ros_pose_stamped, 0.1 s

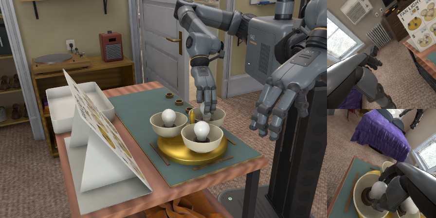R 376 158 128, 0 0 -100, 6 100 0, 52, tips 17 13 123, 27 80 125, 6 82 125, -13 41 67. L 351 571 277, 0 0 -100, -94 -35 0, 96, tips 17 13 122, 29 -106 123, 6 -107 125, -18 -107 121. Camera 630 1012 518, -11 -90 -41, -99 13 -3
right_pose: {position: {x: 0.3761, y: 0.1580, z: 0.1280}, orientation: {x: 0.030, y: 1.000, z: -0.001, w: 0.001}}
right_gripper: {position: 0.0519}
right_thumb: {thumb_x: 0.0167, thumb_y: 0.0125, thumb_z: 0.1234}
right_index: {index_x: 0.0266, index_y: 0.0805, index_z: 0.1247}
right_middle: {middle_x: 0.0056, middle_y: 0.0815, middle_z: 0.1251}
right_ring: {ring_x: -0.0131, ring_y: 0.0405, ring_z: 0.0666}
left_pose: {position: {x: 0.3513, y: 0.5715, z: 0.2771}, orientation: {x: 0.823, y: -0.569, z: 0.000, w: 0.002}}
left_gripper: {position: 0.0960}
left_thumb: {thumb_x: 0.0169, thumb_y: 0.0127, thumb_z: 0.1220}
left_index: {index_x: 0.0291, index_y: -0.1060, index_z: 0.1235}
left_middle: {middle_x: 0.0056, middle_y: -0.1069, middle_z: 0.1246}
left_ring: {ring_x: -0.0180, ring_y: -0.1070, ring_z: 0.1210}

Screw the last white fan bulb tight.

right_pose: {position: {x: 0.3771, y: 0.1593, z: 0.1288}, orientation: {x: -0.136, y: 0.991, z: -0.001, w: 0.001}}
right_gripper: {position: 0.0522}
right_thumb: {thumb_x: 0.0169, thumb_y: 0.0126, thumb_z: 0.1234}
right_index: {index_x: 0.0262, index_y: 0.0804, index_z: 0.1247}
right_middle: {middle_x: 0.0056, middle_y: 0.0816, middle_z: 0.1251}
right_ring: {ring_x: -0.0133, ring_y: 0.0405, ring_z: 0.0668}
left_pose: {position: {x: 0.3513, y: 0.5718, z: 0.2770}, orientation: {x: 0.823, y: -0.569, z: -0.001, w: 0.003}}
